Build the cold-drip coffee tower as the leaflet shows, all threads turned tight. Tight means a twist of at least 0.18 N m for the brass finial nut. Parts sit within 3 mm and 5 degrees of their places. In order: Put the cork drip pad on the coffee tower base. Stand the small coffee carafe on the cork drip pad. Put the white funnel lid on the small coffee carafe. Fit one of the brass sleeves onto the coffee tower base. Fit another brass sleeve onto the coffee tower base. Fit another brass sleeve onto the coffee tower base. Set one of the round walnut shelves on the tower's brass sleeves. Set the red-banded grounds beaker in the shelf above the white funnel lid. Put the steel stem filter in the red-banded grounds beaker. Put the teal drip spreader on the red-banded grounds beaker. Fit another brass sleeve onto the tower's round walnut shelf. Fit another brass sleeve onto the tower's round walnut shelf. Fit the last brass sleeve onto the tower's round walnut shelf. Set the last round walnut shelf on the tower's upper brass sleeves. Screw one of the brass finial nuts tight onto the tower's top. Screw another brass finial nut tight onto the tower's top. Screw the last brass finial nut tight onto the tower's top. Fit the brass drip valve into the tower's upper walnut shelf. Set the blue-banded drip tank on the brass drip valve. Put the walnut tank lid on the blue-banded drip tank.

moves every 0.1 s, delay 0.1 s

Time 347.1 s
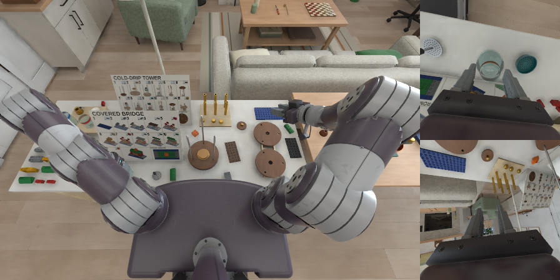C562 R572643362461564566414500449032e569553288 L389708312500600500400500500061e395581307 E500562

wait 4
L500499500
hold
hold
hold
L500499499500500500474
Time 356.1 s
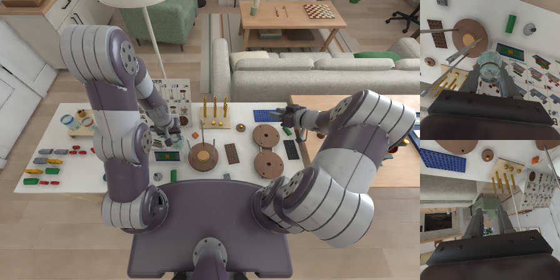C562 R571649362461564566414500449032e568560288 L460668338509599508401509491045e454545310 E500562

L497498489502500496500
L497499490503500497500
L497499491504500497500
L497498493504500498500
L498498494504500499500
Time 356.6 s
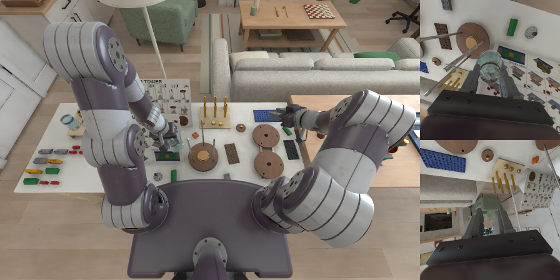C562 R571649362461564566414500449032e568560288 L459667334515598513402516491045e451543308 E500562

L498499495505500499500
L499499497505500500500
L499498498505499501500e500500491
L499498499505499501500
L499498499505500502500
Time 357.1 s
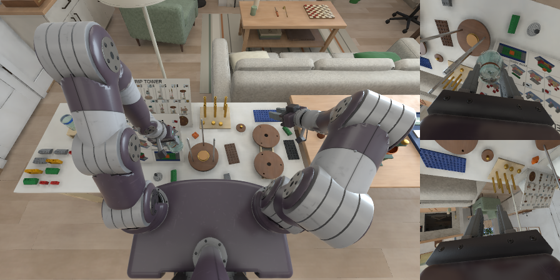C562 R571649362461564566414500449032e568559288 L458666332515597520402517492045e450542306 E500562

L499497500505500503500e504500491
Re502498502 L498498500504499504500
L498498500504499504500
L499498500503499505500
L498498500502499506500
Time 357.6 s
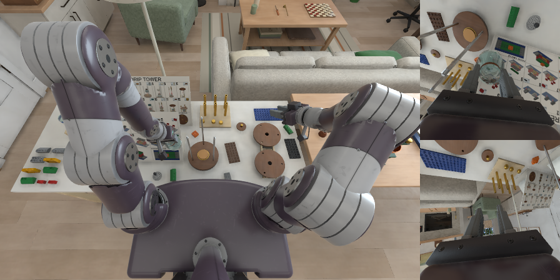C562 R571645362461564566414500449032e568555288 L457662333508595529401511492045e453539300 E500562

L498499499501499506500
L499499498497500504500
L499499497492500501500
L499499497488500501500e501497510
Re500500500 L499500497484500501500
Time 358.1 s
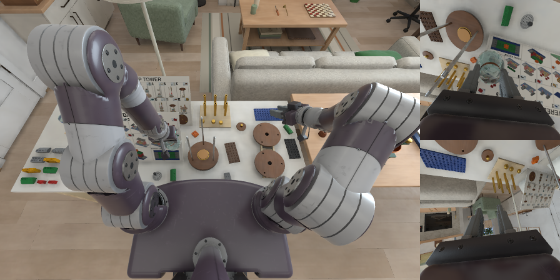C562 R571646362461564566414500449032e568556288 L457662333501597525400504491045e455539299 E500562

L500500498484500501500e501503515
L500500499487500501500
L499499499493500501500
hold
hold
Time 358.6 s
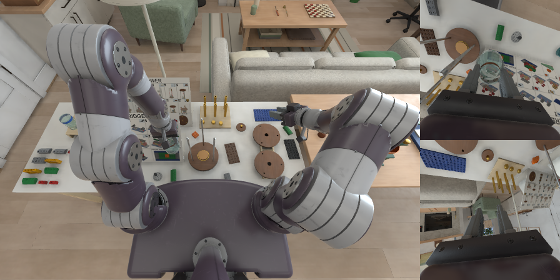C562 R571648362461564566414500449032e568558288 L457664332500600500400500491045e456542305 E500562

L500499499
hold
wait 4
L499500499
hold
hold
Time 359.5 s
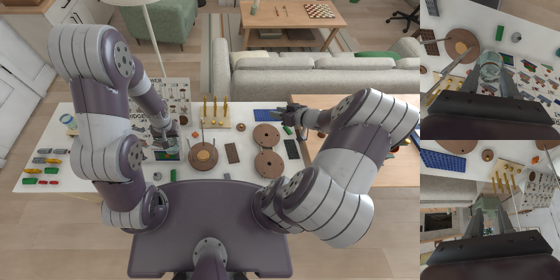C562 R571648362461564566414500449032e568558288 L457665332500600501400500490045e456543305 E500562

hold
Re498503497 L498491510e498502492
L499485522
L507482528499499499500
L516484529
L525490523
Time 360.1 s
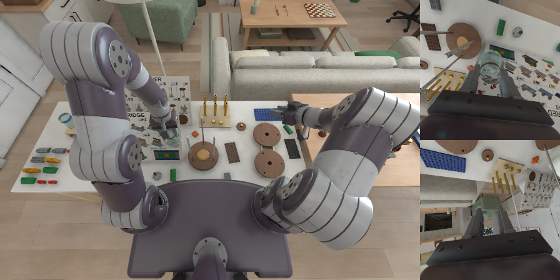C562 R571646362461564566414500449032e567557287 L458658340500600500401500490045e456541304 E500562

L531496514
L537504505501499500500
L542511498
L543520490
L541526484
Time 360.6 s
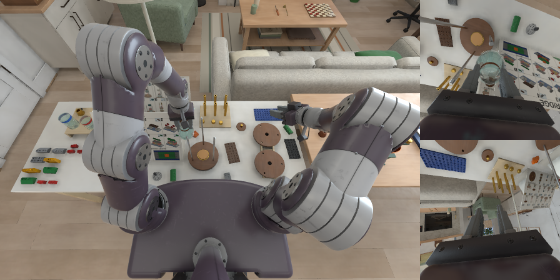C562 R571646362461564566414500449032e567557287 L475658347499600500401499489045e466544307 E500562

L532526482500499499500
L522522483
L511512489
hold
hold
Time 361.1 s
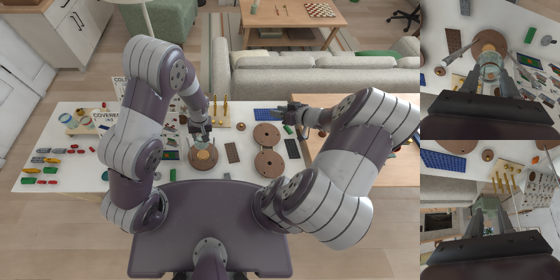C562 R571646362461564566414500449032e567557287 L490669340500600500401500488045e477551310 E500562

hold
hold
hold
hold
Re498503497 L500511500e502512503
L500524502
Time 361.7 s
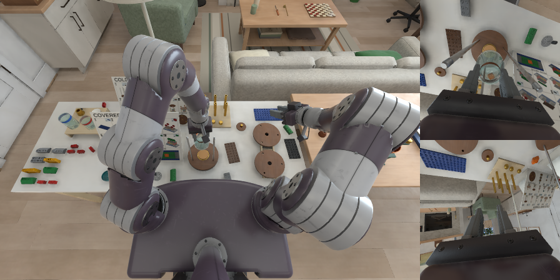C562 R571646362461564566414500449032e567557287 L490670340500600500401500488045e477550310 E500562

L500534501
L500537501
L499541499
L499540498
L499535498
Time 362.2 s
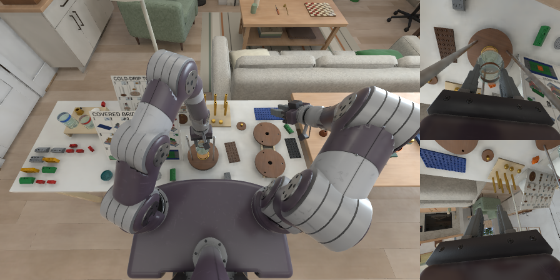C562 R571644362461564566414500449032e567556286 L491690341500600499401500488045e482567321 E500562

L499529499
L499516499
hold
hold
L499499499
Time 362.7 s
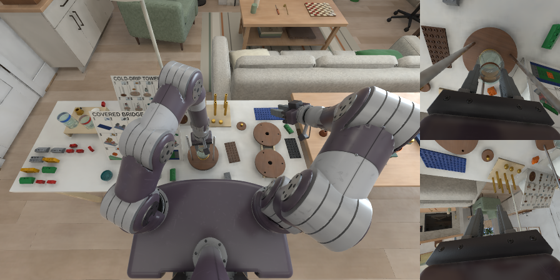C562 R571644362461564566414500449032e567556286 L491698341500600500401500488045e483574324 E500562

hold
hold
hold
Re498505496 L500502499
L500505499
L499505499
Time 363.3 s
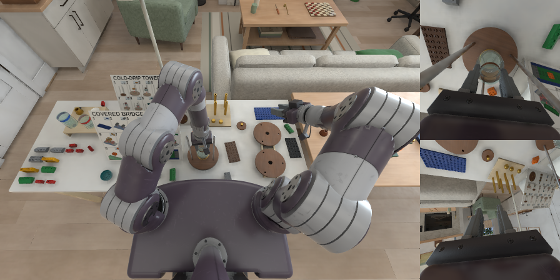C562 R571642362461564566414500449032e566555286 L491698341500600500401500488045e483572324 E500562

L499503500
hold
hold
L499502499500500500514
hold
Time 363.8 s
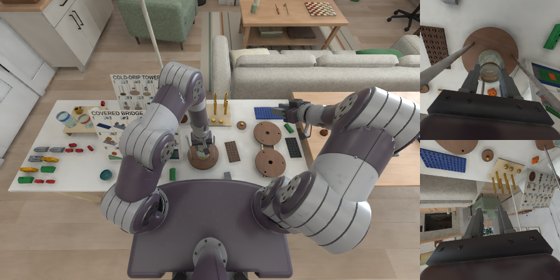C562 R571642362461564566414500449032e566555285 L491699341500600500401500488045e483574325 E500562

hold
hold
L500496499
L500484499
L499471499
